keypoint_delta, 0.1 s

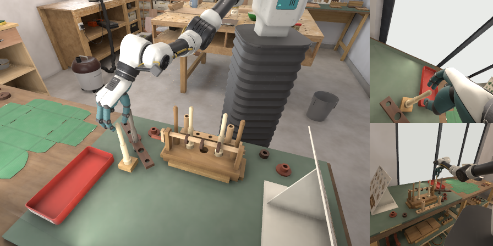R -202 387 457, -5 100 -7, -64 -9 -77, 31, tips 15 24 124, 24 70 125, 7 69 125, -10 41 66, -22 39 59. Base. Camera 607, 0 65 76, 100 -1 0

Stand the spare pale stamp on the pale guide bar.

R500518500496499495503500504t500505500i500495500m500495500r500500500l500500500 B500500500
